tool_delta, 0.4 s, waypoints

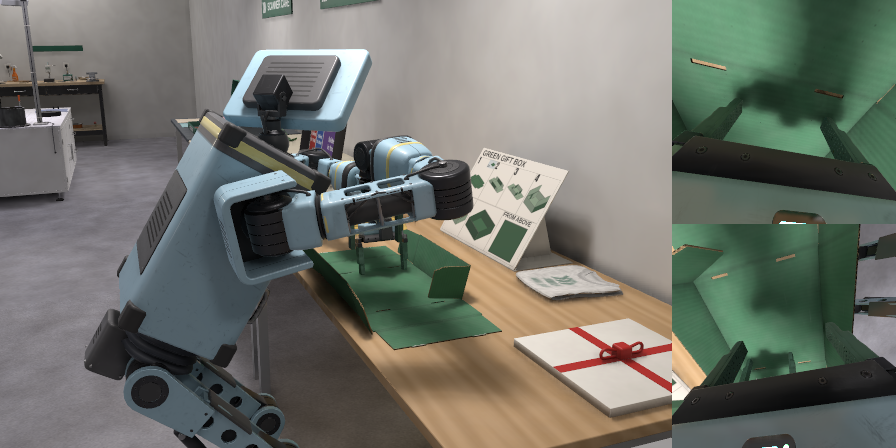R 90 464 1489, 3 100 1, -94 4 -33, 110. L 119 583 1627, 6 98 -20, 95 1 33, 110. Base. Camera 1404, 0 27 96, 100 1 0

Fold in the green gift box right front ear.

R500500501 L499504502500499499500 B501500500
